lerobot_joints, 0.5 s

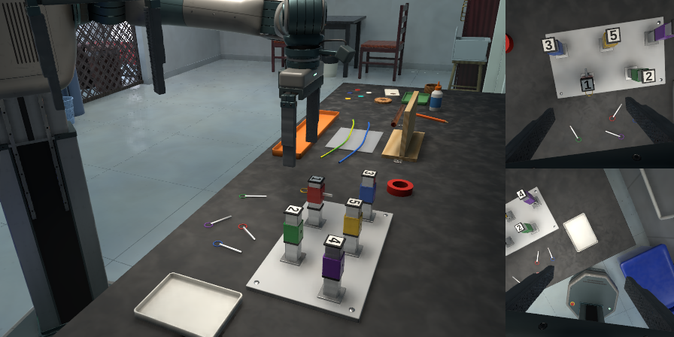R joints 101 -1 -83 75 -81 100 -103, 598 117 364, 0 0 -100, 0 -100 0, 128. L joints 63 68 -59 102 82 -97 67, 553 480 183, 0 0 -100, 58 -82 0, 128. Torso joints 781. Camera 1206 5 505, -80 44 -41, 49 87 -3
{"right_j1.pos": 101.3, "right_j2.pos": -0.7, "right_j3.pos": -82.8, "right_j4.pos": 75.1, "right_j5.pos": -80.8, "right_j6.pos": 99.6, "right_j7.pos": -102.6, "right_grip.pos": 100, "left_j1.pos": 63.4, "left_j2.pos": 67.6, "left_j3.pos": -59.5, "left_j4.pos": 102.3, "left_j5.pos": 81.6, "left_j6.pos": -97.4, "left_j7.pos": 66.7, "left_grip.pos": 100, "t1.pos": 780.8}

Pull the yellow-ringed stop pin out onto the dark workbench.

{"right_j1.pos": 101.3, "right_j2.pos": -0.7, "right_j3.pos": -82.8, "right_j4.pos": 75.1, "right_j5.pos": -80.8, "right_j6.pos": 99.6, "right_j7.pos": -102.6, "right_grip.pos": 100, "left_j1.pos": 57.2, "left_j2.pos": 66.4, "left_j3.pos": -61.4, "left_j4.pos": 99.9, "left_j5.pos": 77.0, "left_j6.pos": -90.2, "left_j7.pos": 65.1, "left_grip.pos": 36, "t1.pos": 780.8}
